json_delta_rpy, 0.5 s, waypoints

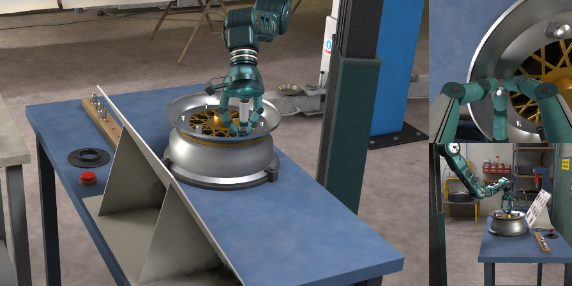R 216 519 128, -1 0 -100, 10 -100 0, 11, tips 0 -12 152, 12 7 152, -13 8 152. Base. Camera 264 2001 813, 1 -90 -44, -100 -3 4

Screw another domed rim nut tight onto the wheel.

{"arm": {"position": {"x": 37.0, "y": -20.9, "z": 43.5}, "rotation": {"roll": 6.2, "pitch": -1.9, "yaw": -3.4}, "grip": 0.13, "thumb": {"thumb_x": 0.0, "thumb_y": -6.6, "thumb_z": -0.6}, "index": {"index_x": 4.6, "index_y": 2.3, "index_z": -0.6}, "middle": {"middle_x": -3.5, "middle_y": 2.3, "middle_z": -0.5}}}
